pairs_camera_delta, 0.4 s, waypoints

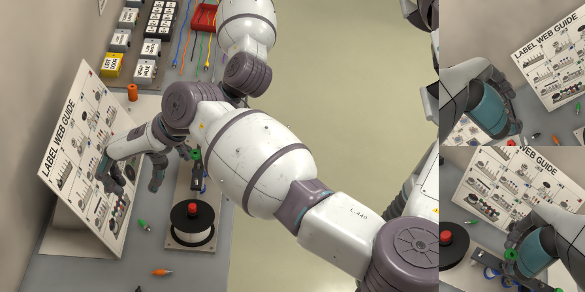R -59 13 1602, -2 74 67, -100 -8 5, 19, tips 22 36 153, 34 75 154, 9 76 154. L -162 73 1297, -2 74 67, 100 7 -5, 44, tips 21 -26 153, 30 -90 155, 6 -90 154. Base. Camera 2088, 2 -74 -67

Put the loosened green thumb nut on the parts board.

R: position x=-10 y=-71 z=+79 rotation rx=-0.1 ry=+0.1 rz=-0.1 grip=-15 thumb thumb_x=+1 thumb_y=+21 thumb_z=-6 index index_x=-3 index_y=-11 index_z=-3 middle middle_x=+0 middle_y=-10 middle_z=-4 | L: position x=+0 y=-1 z=+0 rotation rx=-0.1 ry=+0.0 rz=+0.0 grip=-1 thumb thumb_x=+0 thumb_y=+0 thumb_z=+0 index index_x=+0 index_y=+1 index_z=+0 middle middle_x=+0 middle_y=+1 middle_z=+0 | base forward=+0 left=+0 turn_left=+0.0
